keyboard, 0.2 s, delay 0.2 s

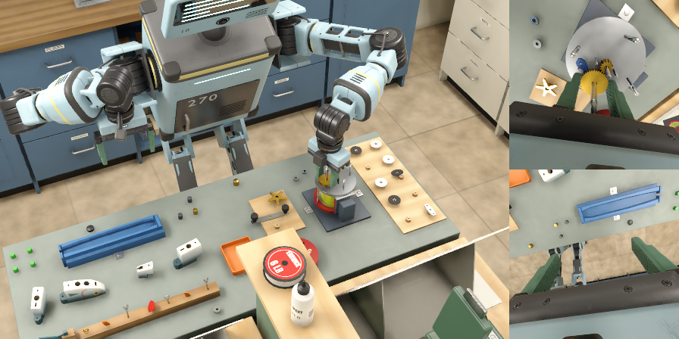R -338 1136 1191, -1 100 -1, -93 -1 -38, 110. L 172 1315 1267, -1 100 0, 68 0 -74, 40. Base. Camera 1424, -1 71 70, 100 2 0

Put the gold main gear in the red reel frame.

L> z15
